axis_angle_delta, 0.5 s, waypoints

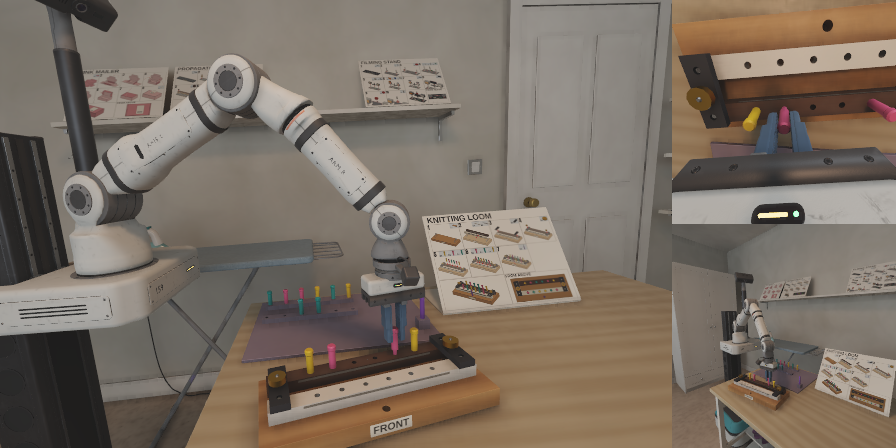R 664 -145 99, 0 0 -100, -98 -22 0, 14. Base. Camera 550 -695 406, 2 99 -15, 100 -3 -6

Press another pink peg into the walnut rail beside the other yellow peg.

position: 0.0 0.0 -1.5; rotation: 0.31 -0.95 -0.01 0.1; gripper: 0.0
